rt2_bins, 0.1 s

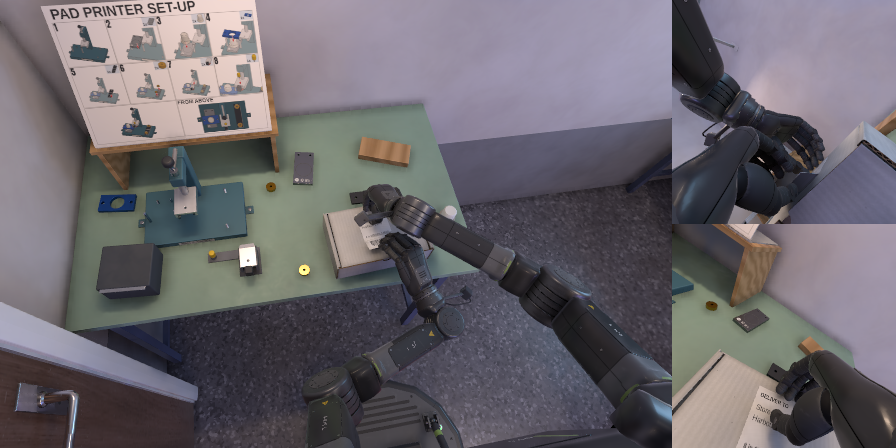R 597 22 90, 5 13 -99, 100 3 6, 19, tips 14 30 123, 21 64 125, 4 63 124, -12 66 121, -27 68 109. L 503 -11 101, 78 41 -47, -51 -1 -86, 13, tips 15 -33 125, 21 -61 125, 4 -60 125, -12 -61 121, -27 -63 109. Base. Camera 125 240 1004, 44 -12 -89, -17 -98 5

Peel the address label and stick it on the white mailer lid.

0 128 128 127 128 128 128 212 128 129 128 128 128 128 128 127 128 128 128 128 128 128 128 128 128 128 128 128 128 222 128 128 128 128 128 128 128 128 128 128 128 128 128 128 128 128 128 128
